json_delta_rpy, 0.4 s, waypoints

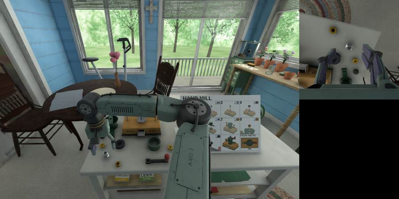R 588 268 75, 0 0 -100, -34 94 0, 74. Base. Camera 246 11 551, 86 10 -50, 12 -99 0

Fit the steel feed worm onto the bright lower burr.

{"arm": {"position": {"x": 0.7, "y": 0.1, "z": -37.3}, "grip": 0.34}}
